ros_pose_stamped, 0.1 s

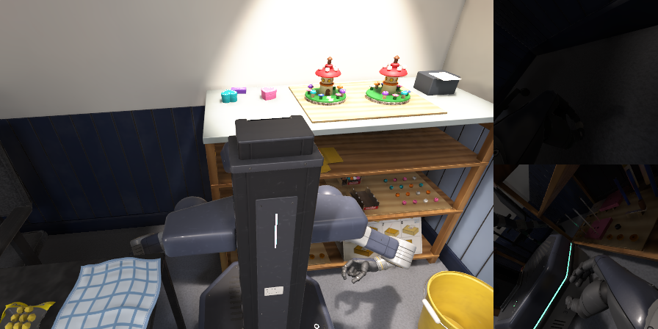R 116 -387 227, -63 75 -18, 77 59 -22, 24, tips 15 27 124, 24 66 126, 6 66 126, -10 40 66, -21 39 59. L 450 601 45, -4 5 -100, -52 -86 -2, 3, tips 15 -34 125, 16 -60 126, 6 -45 65, -10 -41 58, -21 -40 53. Base. Camera -568 82 1303, 83 -6 -55, -9 -100 -3
right_pose: {position: {x: 0.1158, y: -0.3870, z: 0.2267}, orientation: {x: -0.403, y: -0.655, z: -0.203, w: 0.606}}
right_gripper: {position: 0.0241}
right_thumb: {thumb_x: 0.0147, thumb_y: 0.0272, thumb_z: 0.1244}
right_index: {index_x: 0.0235, index_y: 0.0665, index_z: 0.1257}
right_middle: {middle_x: 0.0061, middle_y: 0.0663, middle_z: 0.1255}
right_ring: {ring_x: -0.0096, ring_y: 0.0403, ring_z: 0.0657}
right_little: {little_x: -0.0210, little_y: 0.0394, little_z: 0.0593}
left_pose: {position: {x: 0.4498, y: 0.6010, z: 0.0447}, orientation: {x: -0.963, y: 0.268, z: 0.028, w: 0.021}}
left_gripper: {position: 0.0033}
left_thumb: {thumb_x: 0.0148, thumb_y: -0.0338, thumb_z: 0.1247}
left_index: {index_x: 0.0155, index_y: -0.0596, index_z: 0.1258}
left_middle: {middle_x: 0.0065, middle_y: -0.0445, middle_z: 0.0651}
left_ring: {ring_x: -0.0097, ring_y: -0.0407, ring_z: 0.0580}
left_little: {little_x: -0.0215, little_y: -0.0400, little_z: 0.0530}
base: {forward: 0.0000, left: 0.0000, turn_left: 0.000}

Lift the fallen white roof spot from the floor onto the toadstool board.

right_gripper: {position: 0.0239}
right_thumb: {thumb_x: 0.0146, thumb_y: 0.0273, thumb_z: 0.1244}
right_index: {index_x: 0.0236, index_y: 0.0667, index_z: 0.1259}
right_middle: {middle_x: 0.0060, middle_y: 0.0655, middle_z: 0.1253}
right_ring: {ring_x: -0.0096, ring_y: 0.0404, ring_z: 0.0652}
right_little: {little_x: -0.0216, little_y: 0.0394, little_z: 0.0594}
left_pose: {position: {x: 0.4499, y: 0.6010, z: 0.0447}, orientation: {x: -0.963, y: 0.268, z: 0.028, w: 0.019}}
left_gripper: {position: 0.0000}
left_thumb: {thumb_x: 0.0148, thumb_y: -0.0417, thumb_z: 0.1227}
left_index: {index_x: 0.0167, index_y: -0.0512, index_z: 0.1230}
left_middle: {middle_x: 0.0064, middle_y: -0.0444, middle_z: 0.0646}
left_ring: {ring_x: -0.0097, ring_y: -0.0426, ring_z: 0.0572}
left_little: {little_x: -0.0212, little_y: -0.0405, little_z: 0.0525}
base: {forward: -0.0001, left: 0.0000, turn_left: 0.000}
